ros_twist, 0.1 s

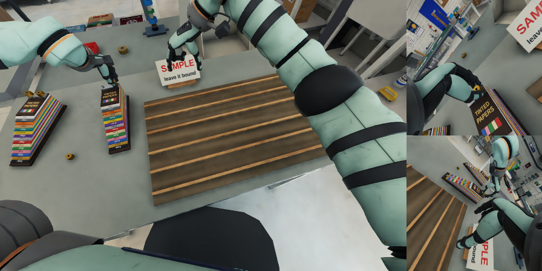R 544 133 152, 0 0 -100, -16 99 0, 50, tips 13 -3 104, 12 82 105, 5 36 62. L 529 385 93, 0 0 -100, -93 -38 0, 11, tips 12 -27 104, 20 -49 105, 6 -51 105. Base. Head 9 49. Camera 177 14 425, 48 10 -87, 15 -99 -3

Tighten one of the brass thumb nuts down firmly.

right_twist: {linear: {x: 0.000, y: 0.000, z: 0.000}, angular: {x: 0.00, y: 0.00, z: 0.00}}
right_gripper: {position: 0.050}
right_thumb: {thumb_x: 0.000, thumb_y: 0.000, thumb_z: 0.000}
right_index: {index_x: 0.000, index_y: 0.000, index_z: 0.000}
right_middle: {middle_x: 0.000, middle_y: 0.000, middle_z: 0.000}
left_twist: {linear: {x: 0.000, y: 0.000, z: 0.000}, angular: {x: 0.00, y: 0.00, z: 0.00}}
left_gripper: {position: 0.013}
left_thumb: {thumb_x: 0.000, thumb_y: 0.000, thumb_z: 0.000}
left_index: {index_x: 0.001, index_y: -0.021, index_z: 0.000}
left_middle: {middle_x: 0.000, middle_y: 0.000, middle_z: 0.000}
cmd_vel: {linear: {x: 0.000, y: 0.000}, angular: {z: 0.00}}
head: {pan: 0.00, tilt: 0.00}
